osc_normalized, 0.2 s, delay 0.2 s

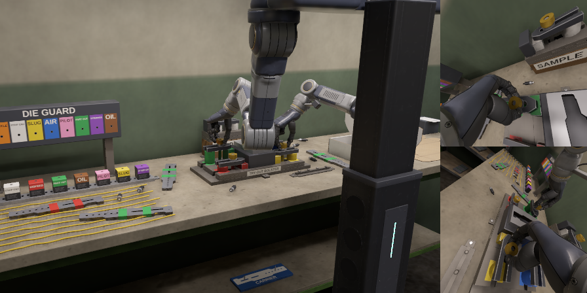R 457 -119 101, 0 0 -100, 22 98 0, 23, tips 15 28 124, 24 66 125, 6 66 126, -10 40 59, -21 40 54. L 559 106 121, -1 0 -100, -89 -45 1, 22, tips 17 -28 124, 24 -64 125, 6 -66 125, -10 -40 60, -21 -40 54. Base. Camera -778 804 518, 85 -45 -27, -46 -89 1

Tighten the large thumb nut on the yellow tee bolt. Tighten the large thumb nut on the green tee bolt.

[0.002, 0.003, 0.000, -0.010, 0.001, -0.600, 0.83, 0.003, 0.009, -0.003, 0.000, 0.000, 0.000, 0.000, 0.000, 0.000, -0.003, 0.005, -0.007, 0.000, 0.000, 0.000, 0.002, 0.003, -0.001, -0.003, -0.001, -0.613, 0.85, 0.000, 0.000, 0.000, 0.000, 0.000, 0.000, 0.000, 0.000, 0.000, 0.000, -0.004, -0.006, -0.002, 0.000, -0.008, 0.000, 0.000, 0.000]
